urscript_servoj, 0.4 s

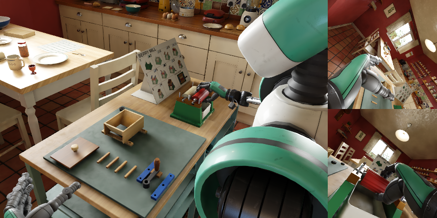R joints -19 52 19 67 -6 37 60, 448 -621 124, 78 2 -63, 63 0 78, 44, tips 16 13 125, 24 72 125, 6 72 125, -10 43 56, -22 42 51. L joints -2 0 42 125 86 -77 39, 410 279 322, 31 -95 8, -95 -30 12, 96, tips 15 12 123, 21 -106 124, 4 -106 125, -13 -107 122, -28 -104 102. Torso joints 317. Base. Camera 38 479 738, 42 -74 -52, -85 -52 5
servoj([-0.3380, 0.9077, 0.3389, 1.1663, -0.0962, 0.6427, 1.0408]) # right
rq_move(138) # right
set_thumb([0.016, 0.013, 0.125]) # right
set_index([0.024, 0.072, 0.125]) # right
set_middle([0.006, 0.072, 0.125]) # right
set_ring([-0.010, 0.043, 0.056]) # right
set_little([-0.022, 0.042, 0.051]) # right
servoj([-0.0431, -0.0044, 0.7260, 2.1764, 1.4965, -1.3407, 0.6839]) # left
rq_move(0) # left
set_thumb([0.015, 0.012, 0.123]) # left
set_index([0.021, -0.106, 0.124]) # left
set_middle([0.004, -0.106, 0.125]) # left
set_ring([-0.013, -0.107, 0.122]) # left
set_little([-0.028, -0.104, 0.102]) # left
set_torso([0.317])
set_base([0.000, 0.000, 0.0000])

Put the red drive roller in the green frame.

servoj([-0.3296, 0.9024, 0.3314, 1.1572, -0.0970, 0.6479, 1.0346]) # right
rq_move(177) # right
set_thumb([0.019, 0.050, 0.115]) # right
set_index([0.021, 0.055, 0.121]) # right
set_middle([0.006, 0.056, 0.120]) # right
set_ring([-0.011, 0.043, 0.055]) # right
servoj([-0.0433, -0.0043, 0.7270, 2.1759, 1.4978, -1.3412, 0.6833]) # left
set_base([0.000, 0.000, -0.0001])
